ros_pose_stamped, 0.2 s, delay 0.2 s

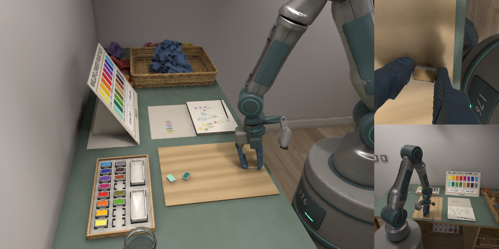R 290 -140 23, -23 8 -97, -92 31 24, 34. Base. Camera 680 553 671, -16 -82 -55, -98 17 4
pose: {position: {x: 0.2902, y: -0.1405, z: 0.0235}, orientation: {x: 0.579, y: -0.806, z: -0.099, w: 0.070}}
gripper: {position: 0.0337}
base: {forward: 0.0000, left: 0.0000, turn_left: 0.000}

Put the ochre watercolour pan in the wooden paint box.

pose: {position: {x: 0.2900, y: -0.1407, z: 0.0222}, orientation: {x: 0.579, y: -0.806, z: -0.102, w: 0.071}}
gripper: {position: 0.0248}
